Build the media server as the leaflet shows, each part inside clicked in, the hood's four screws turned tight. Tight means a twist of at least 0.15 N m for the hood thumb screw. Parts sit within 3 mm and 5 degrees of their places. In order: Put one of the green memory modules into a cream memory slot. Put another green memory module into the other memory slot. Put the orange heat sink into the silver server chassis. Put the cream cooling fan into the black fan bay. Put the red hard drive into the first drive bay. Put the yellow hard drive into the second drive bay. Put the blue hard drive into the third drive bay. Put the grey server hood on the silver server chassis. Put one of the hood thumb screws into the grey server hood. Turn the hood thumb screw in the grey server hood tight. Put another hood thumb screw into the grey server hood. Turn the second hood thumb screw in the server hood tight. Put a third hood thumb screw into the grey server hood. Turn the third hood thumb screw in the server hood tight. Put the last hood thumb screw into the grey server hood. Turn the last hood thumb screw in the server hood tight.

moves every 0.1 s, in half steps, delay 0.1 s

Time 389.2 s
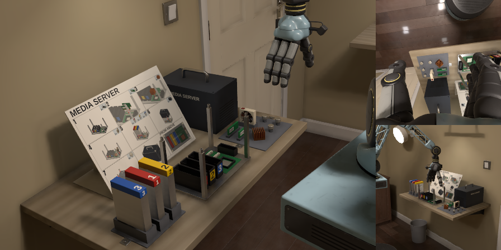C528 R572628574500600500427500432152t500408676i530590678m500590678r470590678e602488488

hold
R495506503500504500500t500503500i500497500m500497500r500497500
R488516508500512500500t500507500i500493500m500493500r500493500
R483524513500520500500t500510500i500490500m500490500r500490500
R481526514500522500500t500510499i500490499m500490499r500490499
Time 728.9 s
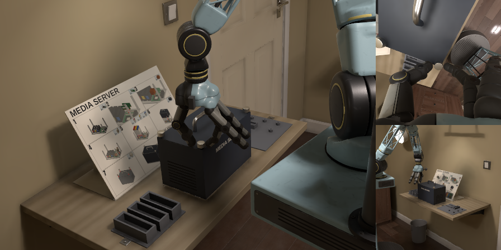C528 R496649512500600500596500472024t500475675i530619662m500522678r470623658e571493509

R500500500500500500500m500496500
R500500498500508500500t500504501m500501500
R500502498500524500500t500499501m500499500
R500502500500544500500t500504499i500504497m500490497r500499500
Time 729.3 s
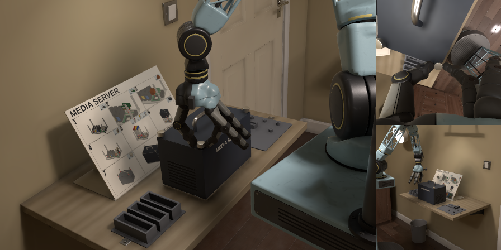C528 R496650512500600500595500470019t500478676i530619662m500520678r470623658e572493509

R500502500500570500500t500510496i500500499m500481493r500496503
R500502500500592500500t500515494i500496503m500477490r500492506
R498502502500600498500i500492506r500493505
R500502502498600498500t500515494i500492506m500478491r500495504
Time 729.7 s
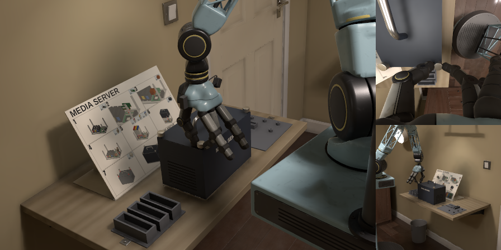C528 R496650512500600500569500427016t500478675i530619662m500518677r470615665e567489503

R500502500500600500500i500492506r500498501
R500502500500602500500i500492505
R500502500500602498500i500492505
R500502502500600498500i500492505r500502498
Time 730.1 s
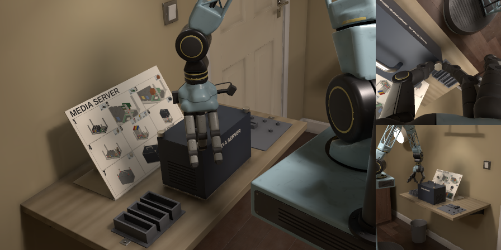C528 R496650512500600500499500400015t500479675i530609669m500518677r470606672e560486494

R502502500500600500500i500492504
R502502500500600500500
R502502500500600498500
R502502500500598498500t500514495i500496502
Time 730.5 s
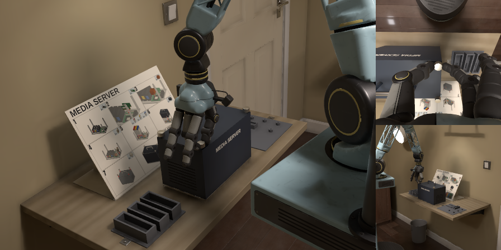C528 R496650512500600500430500429015t500479675i530600674m500518677r470602674e554484487

R502502500500596500500
R502502500500596500500
R502502500500596498500
R502502500500596498500
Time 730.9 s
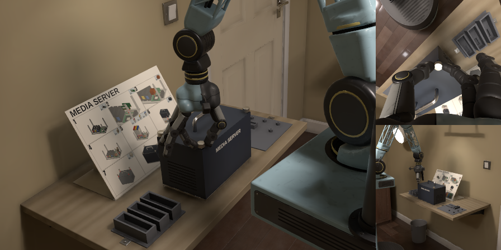C528 R496650512499600500400499495015t500479675i530596676m500518677r470602674e549483481

R502502500500596498500
R502502500500594500500
R502502500500570500500
R502502500500532500500
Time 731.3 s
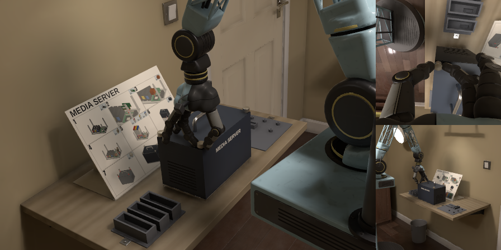C528 R496650512500600500422500563015t500479675i530596676m500518677r470602674e545482476

hold
hold
R502498500t500510497i500499500m500484494r500504497
R502494500498496498500t500503499i500499500m500495499r500501499
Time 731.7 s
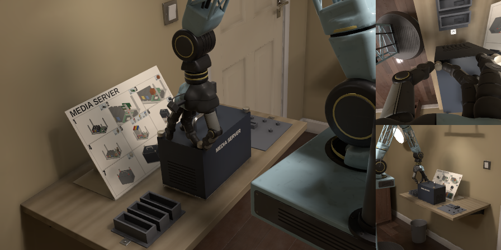C528 R496650512499600500433499574015t500479675i530596676m500518677r470602674e544482475

R502494500498490498500t500499500i500501500m500501500r500501500
R502494500500480500500i500501500
R502496500500450500500m500500499
R500498500500420500500t500499499m500500499
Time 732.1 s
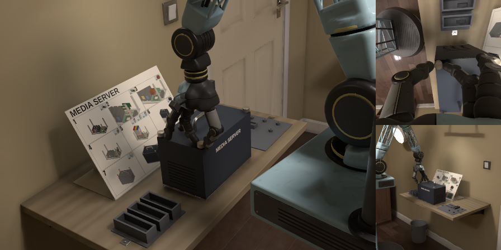C528 R496649512500600500427500569019t500477676i530596676m500520678r470600675e545482475

R500500500500406500500t500496500i500505497m500503500r500505497
R500500500500404502500t500493500i500514492m500507500r500511493
R500500498500404502500i500517490m500507500r500516489
R500500500500404500500t500497500i500518488m500504500
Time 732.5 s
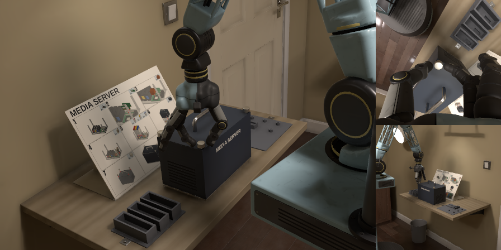C528 R496649512500600500400500501027t500473676i530604672m500524678r470609670e549482479

R500500500500402500500i500515489m500501500r500506495
R498500500500404500500i500511491r500505496
R500500500500404500500i500507494r500505496
R500500500500404500500i500504497
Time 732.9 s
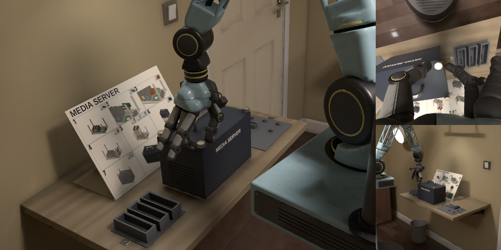C528 R496649512500600500426500433032t500471676i530621659m500527678r470616664e553483484

R500500500500404500500r500505496e527508537
R500500500498402500500r500505496
R500500502498402502500
R500500500500400502500
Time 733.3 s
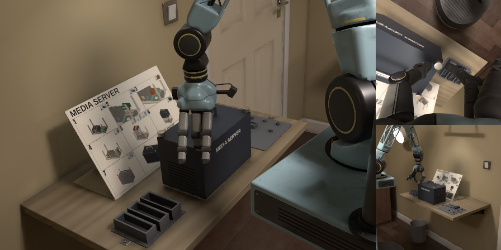C528 R496649512500600500491500400032t500471676i530625657m500527678r470623659e558485491

R500500498500400500500
R500500500500400500500
R500500500500400502500
R500500500500400502500
